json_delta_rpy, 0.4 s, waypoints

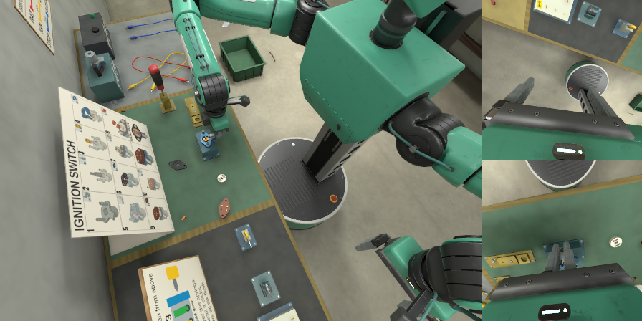R 464 -139 70, 0 0 -100, 13 99 0, 9. L 372 423 255, 0 0 -100, 0 -100 0, 110. Base. Camera 631 279 765, -24 -37 -90, -87 49 3

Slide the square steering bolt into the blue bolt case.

{"right": {"position": {"x": 0.9, "y": -0.1, "z": -10.2}}, "left": {"position": {"x": -0.1, "y": -0.1, "z": 0.1}, "rotation": {"roll": 0.1, "pitch": -0.1, "yaw": 0.0}}, "base": {"forward": 0.0, "left": -0.2, "turn_left": 0.0}}
